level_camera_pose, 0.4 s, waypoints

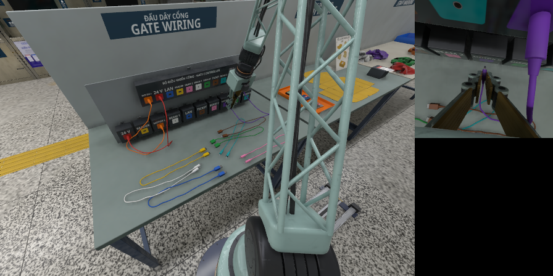R 144 544 849, -15 96 26, 87 0 50, 10. Base. Head -29 44. Camera 630, 0 70 71, 100 0 0
R536636462485596526587500550010 B500500500 E500500

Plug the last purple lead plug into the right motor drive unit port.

R535636465485596525587500550000
